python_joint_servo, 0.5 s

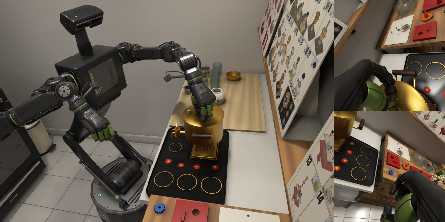R joints 100 81 -77 133 -102 83 -128, 392 -300 257, 0 0 -100, 100 0 0, 8, tips 17 31 106, 18 64 108, 7 43 74, -10 41 66, -22 39 60. L joints 95 8 -79 56 76 -69 20, 646 -15 249, -2 2 -100, -88 48 2, 19, tips 16 -30 124, 24 -63 125, 6 -67 125, -10 -40 60, -21 -40 54. Torso joints 376. Base. Camera 1024 -708 827, -51 65 -56, 83 55 -12
right.servo_j([1.739, 1.421, -1.340, 2.319, -1.786, 1.441, -2.241])
right.gripper.move(0.008)
right.move_thumb(0.017, 0.031, 0.106)
right.move_index(0.018, 0.064, 0.108)
right.move_middle(0.007, 0.043, 0.074)
right.move_ring(-0.010, 0.041, 0.066)
right.move_little(-0.022, 0.039, 0.060)
left.servo_j([1.660, 0.142, -1.381, 0.969, 1.320, -1.198, 0.347])
left.gripper.move(0.019)
left.move_thumb(0.016, -0.030, 0.124)
left.move_index(0.024, -0.063, 0.125)
left.move_middle(0.006, -0.067, 0.125)
left.move_ring(-0.010, -0.040, 0.060)
left.move_little(-0.021, -0.040, 0.054)
torso.move(0.376)
base.move(0.000, 0.000, 0.000)

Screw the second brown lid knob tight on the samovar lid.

right.servo_j([1.737, 1.423, -1.342, 2.320, -1.788, 1.438, -2.241])
right.move_thumb(0.017, 0.031, 0.107)
right.move_index(0.018, 0.063, 0.108)
right.move_little(-0.021, 0.039, 0.060)
left.servo_j([1.674, 0.110, -1.414, 1.000, 1.170, -1.279, 0.702])
left.gripper.move(0.028)
left.move_thumb(0.016, -0.027, 0.125)
left.move_index(0.024, -0.068, 0.125)
left.move_middle(0.006, -0.071, 0.125)
left.move_ring(-0.010, -0.040, 0.061)
left.move_little(-0.021, -0.039, 0.055)
